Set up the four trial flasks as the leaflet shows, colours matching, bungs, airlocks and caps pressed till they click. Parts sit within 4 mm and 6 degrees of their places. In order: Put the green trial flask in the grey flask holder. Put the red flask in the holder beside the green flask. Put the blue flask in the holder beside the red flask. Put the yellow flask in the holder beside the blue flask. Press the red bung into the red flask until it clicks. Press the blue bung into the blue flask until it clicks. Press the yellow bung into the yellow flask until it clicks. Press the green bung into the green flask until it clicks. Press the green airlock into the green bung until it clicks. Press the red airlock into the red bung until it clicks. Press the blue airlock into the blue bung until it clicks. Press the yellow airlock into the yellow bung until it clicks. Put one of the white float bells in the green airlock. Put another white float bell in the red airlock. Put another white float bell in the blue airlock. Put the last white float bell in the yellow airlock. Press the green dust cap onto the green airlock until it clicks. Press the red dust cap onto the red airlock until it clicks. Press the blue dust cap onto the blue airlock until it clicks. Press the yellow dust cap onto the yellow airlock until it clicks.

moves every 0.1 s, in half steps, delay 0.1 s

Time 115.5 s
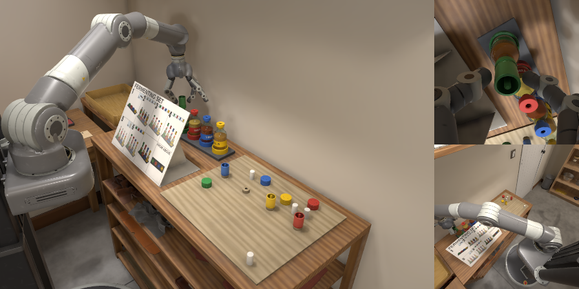C531 R455658616504600501597496522041t500467675i530607670m500531678r470607670e413565528

R511440479i500513490r500512490
R527444458r500509493
R542468434i500505496
R553496417
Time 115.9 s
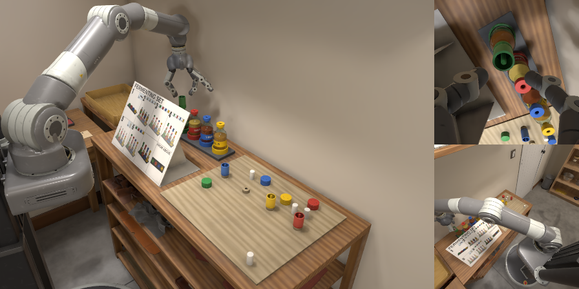C531 R457647611505600501597495522047t500464675i530622659m500534678r470622659e413557523

R556512409
R556514409i500501499
R556514409
R558514410
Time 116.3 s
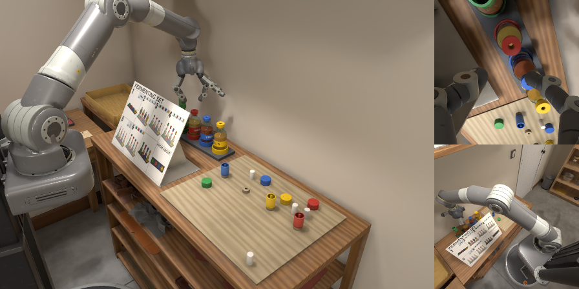C531 R470648592504600501597495522048t500463675i530623658m500535678r470624657e417545512

R558514408
R557514407
R556514409
R556514411
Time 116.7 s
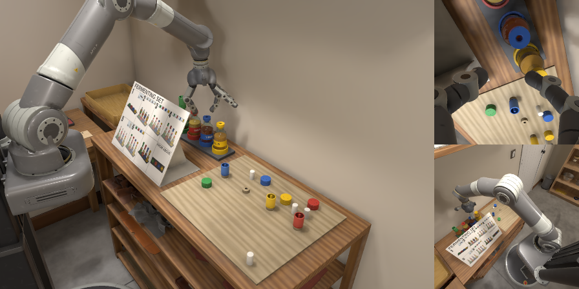C531 R483651571504600501597496522048t500463675i530623658m500535678r470624657e422538503

R558514410
R558514410498498500500
R558514410
R558516412
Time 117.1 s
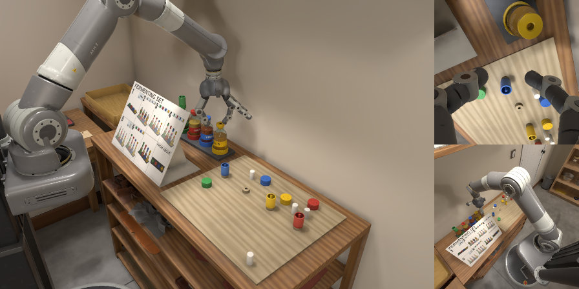C531 R495654551504600501597496523048t500463675i530623658m500535678r470624657e428535495

R558516412
R558516410
R558514410500500500500
R558516410
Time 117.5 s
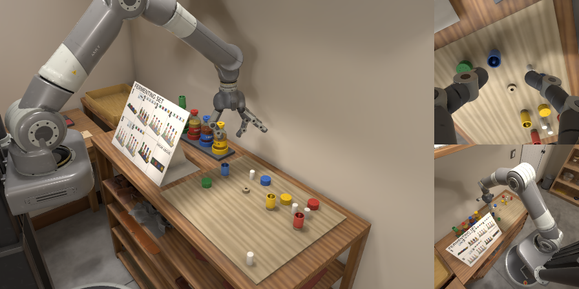C531 R509658531504600501597496523048t500463675i530623658m500535678r470624657e435535487

R560516412
R560516414500500500500
R560516412
R560516412
